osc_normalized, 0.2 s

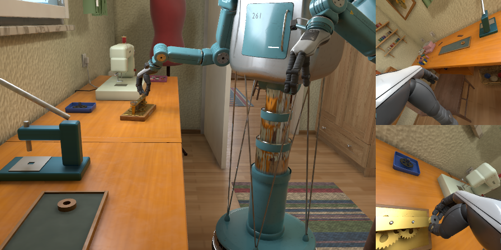R 250 -587 85, 1 0 -100, 7 -100 0, 19, tips 15 28 124, 24 63 125, 7 61 125. L 406 319 269, 0 0 -100, -98 -20 0, 96, tips 15 12 123, 21 -106 124, 4 -106 125. Base. Camera 1171 758 413, -64 -71 -29, -75 66 2

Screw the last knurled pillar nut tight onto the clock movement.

[-0.002, 0.001, 0.000, 0.002, 0.004, -0.622, 0.93, 0.000, 0.000, 0.000, 0.000, 0.000, 0.000, 0.000, 0.000, 0.000, 0.000, 0.000, 0.000, 0.000, 0.000, 0.000, -1.00, 0.000, 0.000, 0.000, 0.000, 0.000, 0.000, 0.000, 0.000, 0.000, 0.000, 0.000, 0.000]
